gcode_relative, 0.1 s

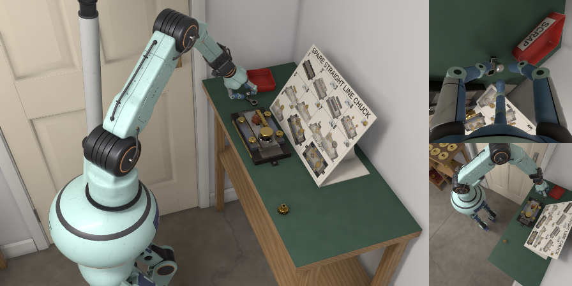R 475 453 49, 52 20 -83, 79 26 55, 35, tips 0 -27 146, 21 13 146, -21 12 146. Base. Camera 84 -984 1215, 13 70 -70, 98 -18 -1

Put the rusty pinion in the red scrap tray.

G91 G1 X-2.8 Y-10.9 Z9.2 A-2.3 B-1.1 C2.5 S47.6
